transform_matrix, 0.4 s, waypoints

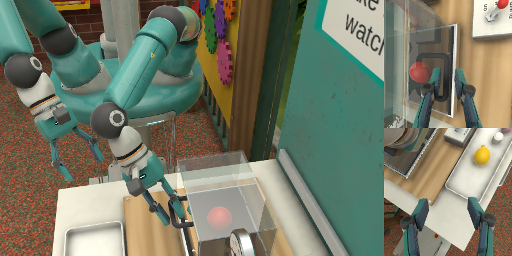R 558 -125 154, 46 39 -80, 52 -84 -11, 65. L 678 47 100, 41 43 -80, 0 -88 -48, 23. Camera 1172 -18 719, -77 17 -62, 20 98 1
right matrix: 0.717 0.524 0.459 0.558 0.370 -0.845 0.387 -0.125 0.591 -0.108 -0.799 0.154; gripper: 0.065
left matrix: 0.913 -0.001 0.409 0.678 -0.195 -0.880 0.434 0.047 0.359 -0.475 -0.803 0.100; gripper: 0.023

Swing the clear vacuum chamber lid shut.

right matrix: 0.717 0.524 0.459 0.557 0.370 -0.845 0.387 -0.125 0.591 -0.108 -0.800 0.154
left matrix: 0.913 -0.002 0.407 0.659 -0.193 -0.882 0.430 0.030 0.358 -0.471 -0.806 0.149; gripper: 0.028
